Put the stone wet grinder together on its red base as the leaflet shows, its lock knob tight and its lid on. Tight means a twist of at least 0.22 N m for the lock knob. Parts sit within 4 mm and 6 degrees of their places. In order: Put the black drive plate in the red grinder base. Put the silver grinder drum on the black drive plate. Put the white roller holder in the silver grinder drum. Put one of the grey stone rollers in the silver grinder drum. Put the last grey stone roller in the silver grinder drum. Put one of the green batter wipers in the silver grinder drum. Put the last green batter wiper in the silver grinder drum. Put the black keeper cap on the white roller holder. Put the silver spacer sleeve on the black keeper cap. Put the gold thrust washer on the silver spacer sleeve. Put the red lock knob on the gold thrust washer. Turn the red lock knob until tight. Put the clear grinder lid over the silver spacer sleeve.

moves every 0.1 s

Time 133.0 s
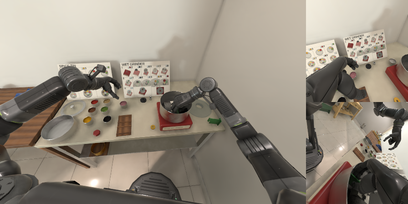C547 R535623350492598517402495478015t515532625i523562625m507562626r490540566l478539559e593598284 L447594361547588507514500401072t515497624i524410625m507410625r490460566l478461559e370570281 E507547

R501499499501500501500
hold
hold
hold
hold
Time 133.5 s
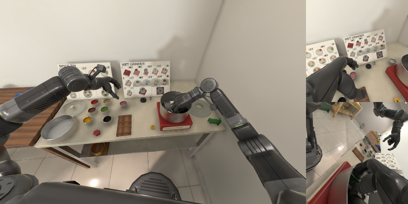C547 R535622349491598518402495479015t515532625i523562625m507562626r490540566l478539559e594599284 L447594361547588507514500401072t515497624i524410625m507410625r490460566l478461559e371570281 E507547

R500500500498500498500
R500501501496501497500
hold
R500500499
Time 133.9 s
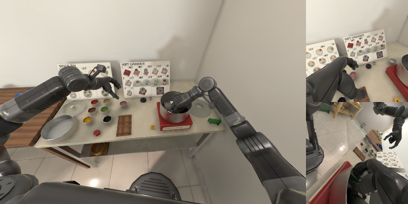C547 R535623350493599515402496480015t515532625i523562625m507562626r490540566l478539559e593598285 L447594361547588507514500401072t515497624i524410625m507410625r490460566l478461559e371570281 E507547

hold
hold
hold
hold
Rt500505500i500497500m500496500
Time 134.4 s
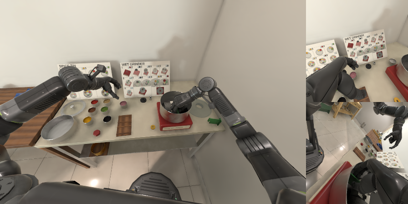C547 R535623350493599515402497480015t515532625i523562625m507562626r490540566l478539559e593598285 L447594361547588507514500401072t515497624i524410625m507410625r490460566l478461559e371570281 E507547

Rt500507500i500495500m500494500
hold
Rt500506500i500495500m500494500
Rt500506500i500495500m500494500
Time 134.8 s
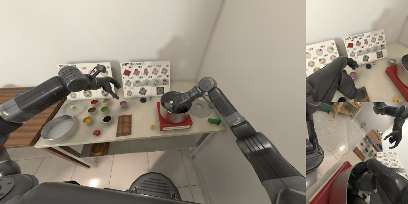C547 R535623350493599515402497480002t515539625i524557626m507555626r490540566l478539559e593598285 L447594361547588507514500401072t515497624i524410625m507410625r490460566l478461559e371570281 E507547

Rt500502500i500495500
R501499499499500500500t501508497i500498499m499497498
R501499500496500500500t502516494i499495497m499495496r500500497l501500498
R501498501493500500500t503524490i498493496m499492494
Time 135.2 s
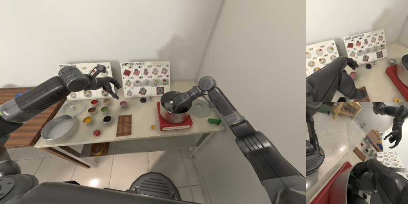C547 R535623350494599511402496480000t515540625i524556625m507554626r490540565l479539558e592597286 L447594361547588507514500401072t515497624i524410625m507410625r490460566l478461559e371570281 E507547

R501496502492499499500i498491496m499491495r500500497l501500497
R500496501492499499500t502521491i498490496m499490495r500500497
Rr500500497l500500498
R500498499498500500500r500500497l500500498
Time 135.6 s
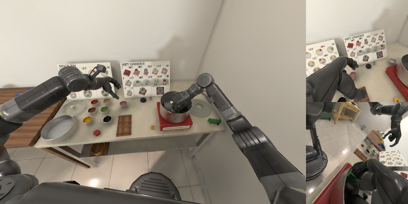C547 R535622350494600503402495479000t515541625i524556625m507554625r490540561l479540555e589595290 L447594361547588507514500401072t515497624i524410625m507410625r490460566l478461559e371570281 E507547

Rr500500497l500500498
hold
R501499499r500501497l500501498
hold
hold
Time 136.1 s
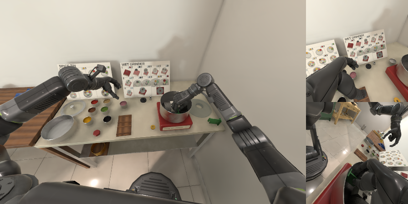C547 R535622350494600502402495479000t515541625i524556625m507554625r490541557l479541552e589595290 L447594361547588507514500401072t515497624i524410625m507410625r490460566l478461559e370570281 E507547

R501506499500502501500r499501499l500501499
R501512499500503502500
R501513499
R501509499r500501499l500501499
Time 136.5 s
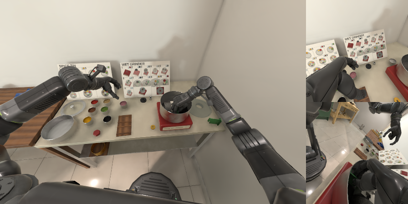C547 R535626350493600502402493482000t515541624i524556625m507554625r490542557l478541552e589597288 L447594361547588507514500401072t515497624i524410625m507410625r490460566l478461559e370570281 E507547

R501504499
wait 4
Rt501510496i498495498m499495497
Rt500499500i500499500m500499500
Ri500501500m500501500
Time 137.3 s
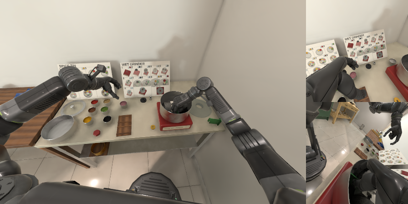C547 R535627350493600502402493482001t515539625i524556625m507555625r490542556l478542551e589597288 L447594361547588507514500401072t515497624i524410625m507410625r490460566l478461559e371570281 E507547

Rt500499500i501502500m500502500
Rt500499500i500503500m500503500
Rt500498500i500503500m500503500
Rt500491500i500508500m500508500r500500503l501498502
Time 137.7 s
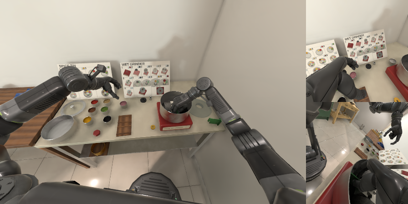C547 R535627350493600502402493482006t515538625i524559625m507558626r490542556l478542551e589597288 L447594361547588507514500401072t515497624i524410625m507410625r490460566l478461559e371570281 E507547

Rt500491500i500507500r500499504l500499502
Ri499504500m499505500r500497505l500499504
Rr500499506l500499503
Rl501498504
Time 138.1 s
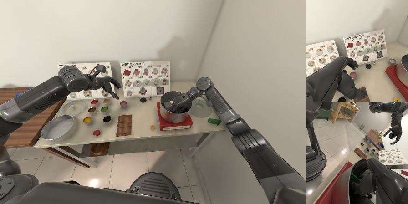C547 R535627350493600502402493482020t515530625i524565625m506564625r490540562l478541555e589597288 L447594361547588507514500401072t515497624i524410625m507410625r490460566l478461559e371570281 E507547

Rr500501503l501498503
Rr500500502l501499504
Rr500500502l500500502
R501493499e503495502
R501483499r500500501l500500501
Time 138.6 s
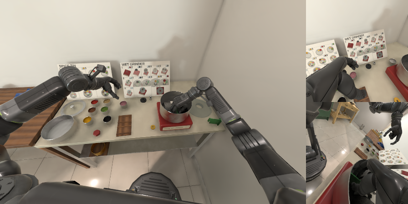C547 R535626350493600502402493482020t515529625i523565625m506564625r490541566l478539559e590597288 L447594361547588507514500401072t515497624i524410625m507410625r490460566l478461559e371570281 E507547

R501469499
R501458499
R504451502500504501500
R509451507501511503500
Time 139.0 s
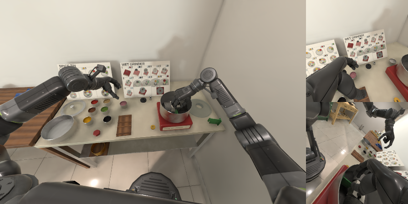C547 R535612351492600503402493483020t515529625i523565625m506564625r490540566l479539560e591591291 L447594361547588507514500401072t515497624i524410625m507410625r490460566l478461559e371570281 E507547

R515463512503519505500
R519480516505525506500
R521495518506528506500
R521500520507529506500
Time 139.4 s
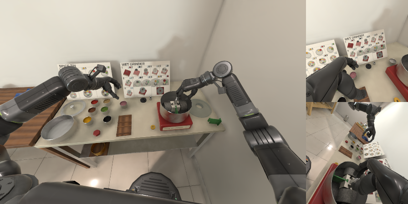C547 R541602357488599511402486514020t515529625i523565625m506564625r490540566l479539560e597591288 L447594361547588507514500401072t515497624i524410625m507410625r490460566l478461559e370570281 E507547

R521501520507529506500
R521501520508529505500
R521501519508529504500
R521501518508530502500
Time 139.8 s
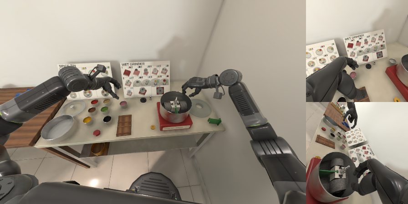C547 R549603366488596526416477549020t515529625i523565625m506564625r490540566l479539560e601595280 L447594361547588507514500401072t515497624i524410625m507410625r490460566l478461559e370570281 E507547

R524505514507530501500
R528511509506530500500
R534518501504530498500
R541524494501529497500
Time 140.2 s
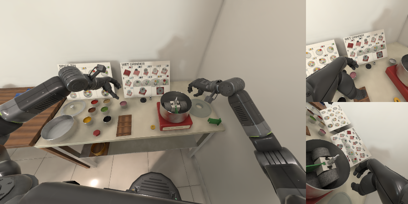C547 R561607371501594535442472577020t515529625i523565625m506564625r490540566l479539560e604600272 L447594361547588507514500401072t515497624i524410625m507410625r490460566l478461559e370570281 E507547

R544529488498527497500
R545532484496525497500
R544533481494522498500
R543533480494521498500
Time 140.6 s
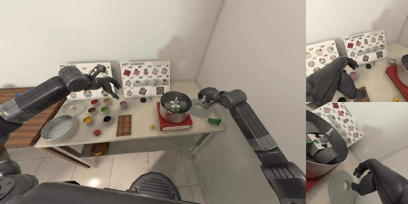C547 R577618366515594530468476592020t515529625i523565625m506564625r490540566l479539560e607605262 L447594361547588507514500401072t515497624i524410625m507410625r490460566l478461559e370570281 E507547

R543533480493520499500
R542533480493520499500
R542532480494519500500
R538530482494518500500
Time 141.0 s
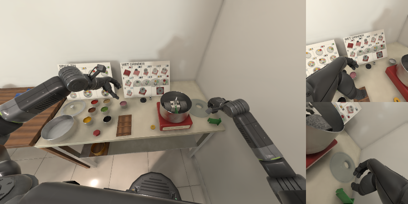C547 R596633357522596514498486599020t515529625i523565625m506564625r490540566l479539560e608608253 L447594361547588507514500401072t515497624i524410625m507410625r490460566l478461559e370570281 E507547

R532524485495515500500
R523517489496511500500
R514510493498506500500
R506503497
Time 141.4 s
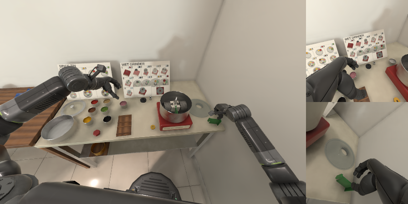C547 R606641352523597505513491599020t515529625i523565625m506564625r490540566l479539560e608609250 L447594361547588507514500401072t515497624i524410625m507410625r490460566l478461559e370570281 E507547

hold
hold
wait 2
Re494506501
Re482516502
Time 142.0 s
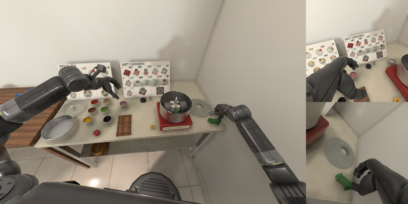C547 R606641352523597505514491599020t515529625i523565625m506564625r490540566l479539560e608609250 L447594361547588507514500401072t515497624i524410625m507410625r490460566l478461559e370570281 E507547

Re472523503
R500499500e468524504
Re466523506
Re464521507
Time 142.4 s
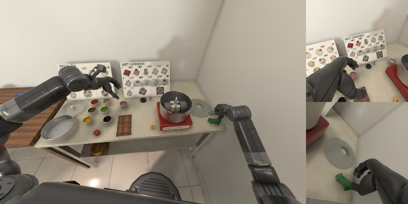C547 R606641352523597505514491599020t515529625i523565625m506564625r490540566l479539560e596618251 L447594361547588507514500401072t515497624i524410625m507410625r490460566l478461559e370570281 E507547

Re462519509
Re468514508
R500500499
hold
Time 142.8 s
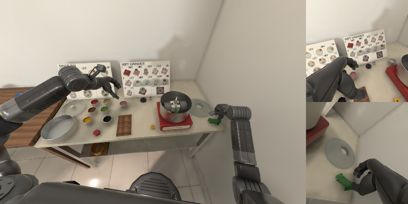C547 R606641352523597505514491599020t515529625i523565625m506564625r490540566l479539560e584624254 L447594361547588507514500401072t515497624i524410625m507410625r490460566l478461559e371570281 E507547

hold
hold
R501506499500501500500
R500514499
R500521499
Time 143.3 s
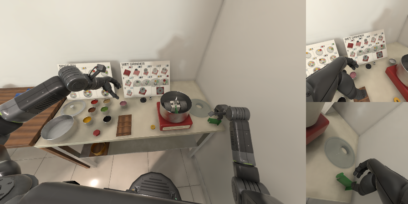C547 R606643352523597505515492599020t515529625i523565625m506564625r490540566l479539560e584624253 L447594361547588507514500401072t515497624i524410625m507410625r490460566l478461559e370570281 E507547

R500522500
R500519500
R500513499
R500507499
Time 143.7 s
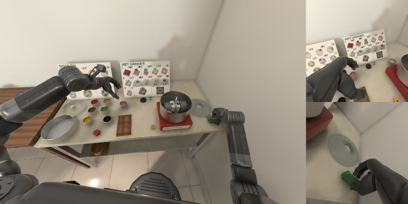C547 R606651352523597505514492599020t515529625i523565625m506564625r490540566l479539560e582625252 L447594361547588507514500401072t515497624i524410625m507410625r490460566l478461559e370570281 E507547

hold
hold
R501499499
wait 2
Rt500504500i500498500m500497500
Rt500506500i500496500m500495500
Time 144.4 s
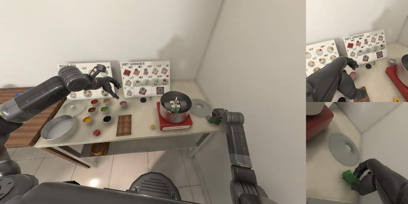C547 R606652352523597505514491599019t515530625i523564625m506564626r490540566l479539560e582626251 L447594361547588507514500401072t515497624i524410625m507410625r490460566l478461559e370570281 E507547

Rt500506500i500495500m500495500
Rt500506500i500495500m500494500
Rt500506500i500495500m500494500
Rt500505500i500495500m500494500
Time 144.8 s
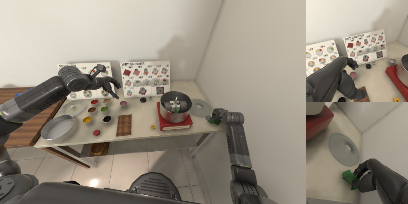C547 R606652352523597505514491599005t515537625i524558625m506556626r490540566l479539560e582626251 L447594361547588507514500401072t515497624i524410625m507410625r490460566l478461559e370570281 E507547

Rt500506500i500495500m500494500
Rt500502499i500495500m500499499
Rt500506498i500498499m500497498
Rt501514495i499495498m499494497r500500498l500501498
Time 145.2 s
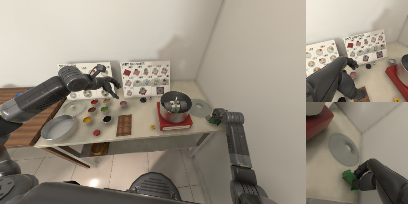C547 R606652352523597505514491599001t515538625i524554626m506555626r490540566l479539560e582626251 L447594361547588507514500401072t515497624i524410625m507410625r490460566l478461559e371570281 E507547

Rt502522491i498493496m499490495r500500497l501500497
Rt502523491i498491496m499489495l501501497
R500497500r500500497l501501497
R500488500r500500497
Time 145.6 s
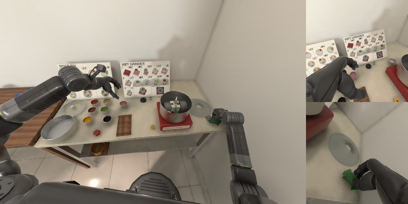C547 R606652352523597505515492599000t515541625i524555625m506554626r490540563l479540556e582626251 L447594361547588507514500401072t515497624i524410625m507410625r490460566l478461559e370570281 E507547

R498476502501498500500t502521491m499489494l500500498
R493464510501492500500r500500497l500500498
R487458519500485500500
R483454527499480500500r500501497l500501498
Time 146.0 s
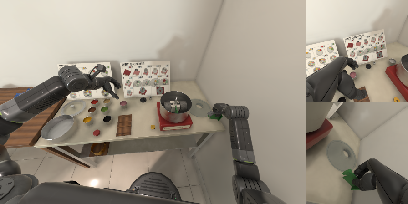C547 R604639356523597508505491599000t515541625i524555625m505554626r490540560l479540554e586622257 L447594361547588507514500401072t515497624i524410625m507410625r490460566l478461559e370570281 E507547

R480454530500477500500
R478454532500476500500
R478455531500476500500i497490496r500501498l500501498
R476455531500475500500
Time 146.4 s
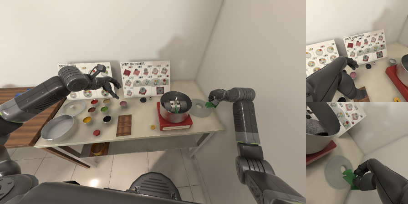C547 R595622369520597514473492596000t515541625i524555625m505554626r490541558l478541552e590612271 L447594361547588507514500401072t515497624i524410625m507410625r490460566l478461559e370570281 E507547

R473457530500474500500
R468460530501473501500r499501499e492467541
R463463528501473501500
R457469525500473501500
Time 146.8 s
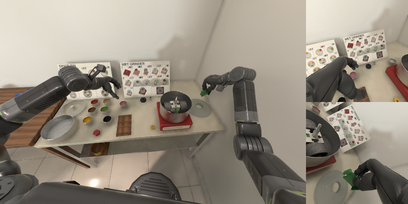C547 R584608380514597520444492583000t515541624i523555625m505554626r490542556l478542551e588599287 L447594361547588507514500401072t515497624i524410625m507410625r490460566l478461559e370570281 E507547

R453474523500472500500
R449483519500472500500
R446489515501473500500
R444494511501475501500
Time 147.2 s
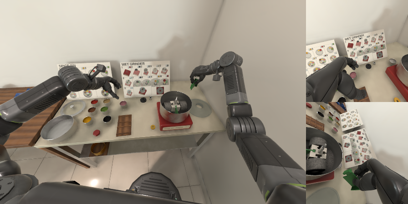C547 R562599390505597523415492552000t515541624i523555625m505554626r490543556l478542551e580586299 L447594361547588507514500401072t515497624i524410625m507410625r490460566l478461559e370570281 E507547

R443497507500475501500
R444500500500473500500
R447502492500472500500
R461504478501473500500
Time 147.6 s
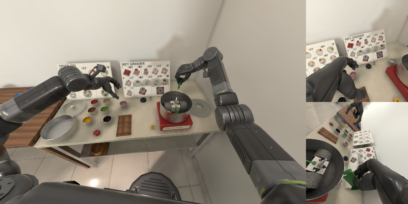C547 R539599391496597523402492518000t515541624i523555625m505554626r490543556l478542551e569578306 L447594361547588507514500401072t515497624i524410625m507410625r490460566l478461559e371570281 E507547

R478506467500477501500t501520492
R492508467500483501500e509518491
R499508476500490501500e513512492
R501505486500495500500e510506495
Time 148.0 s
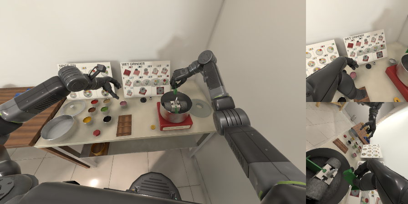C547 R533602380490597523401492493000t515541625i523555625m505554626r490543556l478542551e570584304 L447594361547588507514500401072t515497624i524410625m507410625r490460566l478461559e371570281 E507547

hold
hold
R501499499
hold
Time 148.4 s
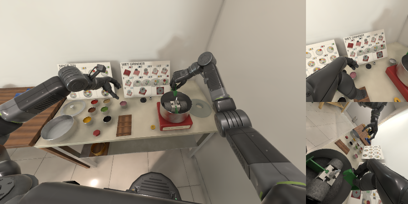C547 R532603379490597522401492491000t515541625i523555625m505554626r490543556l478542551e571584303 L447594361547588507514500401072t515497624i524410625m507410625r490460566l478461559e371570281 E507547

hold
hold
hold
hold
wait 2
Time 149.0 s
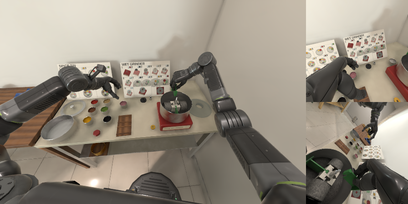C547 R533603379490597522401492491000t515541625i523555625m505554626r490543556l478542551e571584303 L447594361547588507514500401072t515497624i524410625m507410625r490460566l478461559e371570281 E507547

R502506498499496499500e502494502
R503514498498493498500e503491503
R503523499499494498500
R501526499
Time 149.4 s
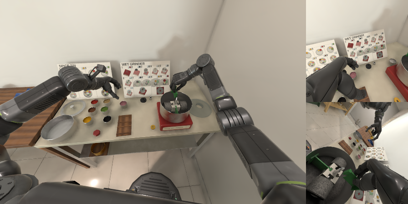C547 R533607379491598520401493486000t515541625i523555625m505554626r490543556l478542551e572583304 L447594361547588507514500401072t515497624i524410625m507410625r490460566l478461559e371570281 E507547

R501525498
R501518499
R501510499
hold
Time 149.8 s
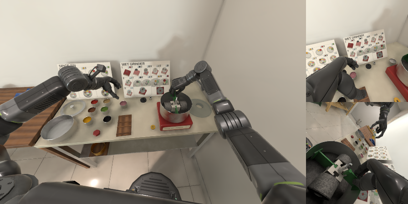C547 R533616379491598520401494485000t515541625i523555625m505554626r490543556l478542551e571586303 L447594361547588507514500401072t515497624i524410625m507410625r490460566l478461559e371570281 E507547

hold
hold
hold
R501500498
R500502498
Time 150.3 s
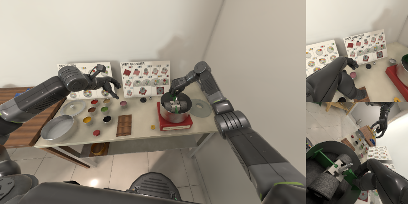C547 R533617379491598520401494485000t515541625i523555625m505554626r490543556l478542551e571586303 L447594361547588507514500401072t515497624i524410625m507410625r490460566l478461559e371570281 E507547

R500505498
R500505499
R501504499
hold
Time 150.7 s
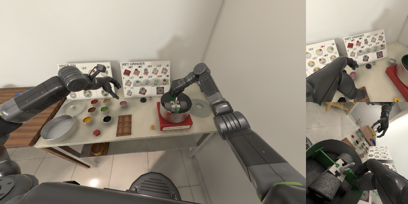C547 R533619379491598520401494485000t515541625i523555625m505554626r490543556l478542551e571587302 L447594361547588507514500401072t515497624i524410625m507410625r490460566l478461559e371570281 E507547

hold
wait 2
R501506498501499500500
R501513498
R501517498
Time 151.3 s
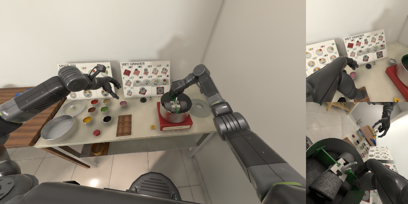C547 R533622379491597521401494484000t515541625i523555625m505554626r490543556l478542551e571588302 L447594361547588507514500401072t515497624i524410625m507410625r490460566l478461559e371570281 E507547

R500515499
R500512499
R501508499
R501504499
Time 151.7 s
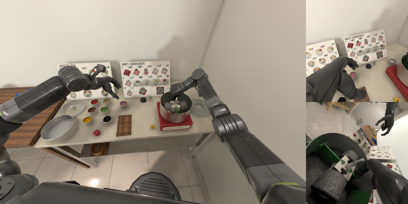C547 R533627379491597521402494484000t515541625i523555625m505554626r490543556l478542551e570589301 L447594361547588507514500401072t515497624i524410625m507410625r490460566l478461559e371570281 E507547

hold
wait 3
Rt500510497i499494498m500495498
Rt499500500i500499500m500499500
Rt500499500i500501500m500501500
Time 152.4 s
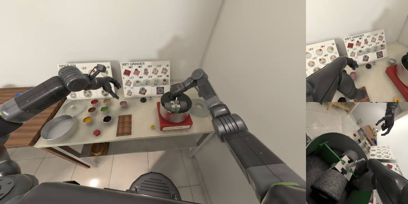C547 R533627379491597521402494484000t514540625i523555625m505554626r490543556l478542551e570589301 L447594361547588507514500401072t515497624i524410625m507410625r490460566l478461559e371570281 E507547

Rt500499500i500502500m500502500
Rt500499500i500503500m500502500
Rt500498500i500503500m500503500
R501498498t500492499i500506500m500506500r500500503l500499503
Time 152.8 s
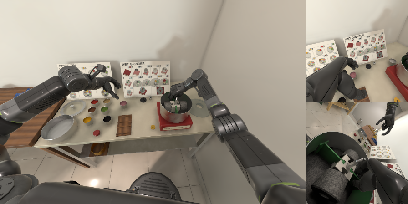C547 R533628379491597521402494484006t514537625i523559625m505557626r490543556l478542551e570589301 L447594361547588507514500401072t515497624i524410625m507410625r490460566l478461559e371570281 E507547

Rt501493499i500504500m501505499r500499504
Rt501495500i501502500r500498507l501498506
Rl500499504
Rr500501503l500500503
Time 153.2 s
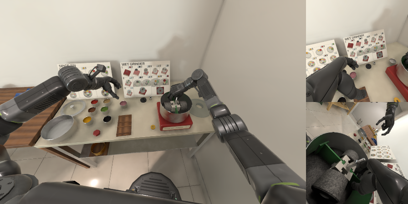C547 R533627379491597521402494484016t515531625i524562625m506561625r490541563l478540557e570590301 L447594361547588507514500401072t515497624i524410625m507410625r490460566l478461559e371570281 E507547

Rr500500502l500500502
R501494499r500500502
R501487499
R501476499l501500501
R501467499r500499501
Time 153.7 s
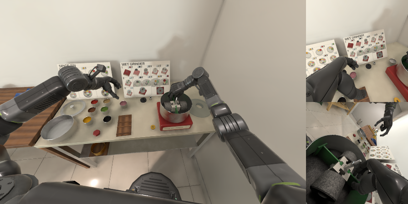C547 R533624379491597521402494484015t515531625i524562625m506561625r490541565l478540558e571588301 L447594361547588507514500401072t515497624i524410625m507410625r490460566l478461559e371570281 E507547

R501461499
R501459498l500499501
R501462498
R501468499e506481506
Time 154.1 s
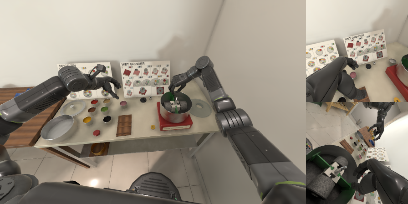C547 R533608379491597521402494484015t515531625i524562625m506561625r490540566l478539559e572583304 L447594361547588507514500401072t515497624i524410625m507410625r490460566l478461559e371570281 E507547

R501478499e507484504
R501489499e505491502
hold
hold
